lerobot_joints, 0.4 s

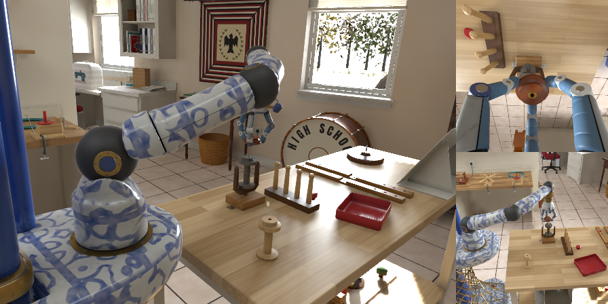R joints 30 68 90 73 -69 96 -102, 602 80 238, 1 0 -100, -83 55 0, 48, tips 0 -32 146, 28 16 146, -28 16 146. Torso joints 552. Base. Camera -257 -593 518, 71 64 -29, 68 -73 4
{"j1.pos": 29.7, "j2.pos": 67.7, "j3.pos": 90.2, "j4.pos": 73.0, "j5.pos": -68.8, "j6.pos": 96.2, "j7.pos": -102.0, "grip.pos": 34, "thumb_x.pos": 0.0, "thumb_y.pos": -31.7, "thumb_z.pos": 146.0, "index_x.pos": 28.5, "index_y.pos": 16.1, "index_z.pos": 146.2, "middle_x.pos": -27.6, "middle_y.pos": 16.0, "middle_z.pos": 146.0, "t1.pos": 551.6, "forward.pos": 0.0, "left.pos": 0.0, "turn_left.pos": 0.0}

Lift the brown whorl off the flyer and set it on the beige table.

{"j1.pos": 44.3, "j2.pos": 69.7, "j3.pos": 88.8, "j4.pos": 89.9, "j5.pos": -69.8, "j6.pos": 88.6, "j7.pos": -85.7, "grip.pos": 24, "thumb_x.pos": 0.0, "thumb_y.pos": -6.5, "thumb_z.pos": 135.0, "index_x.pos": -3.9, "index_y.pos": -2.8, "index_z.pos": 127.3, "middle_x.pos": 4.3, "middle_y.pos": -1.7, "middle_z.pos": 127.8, "t1.pos": 551.3, "forward.pos": -0.1, "left.pos": -0.1, "turn_left.pos": 0.0}
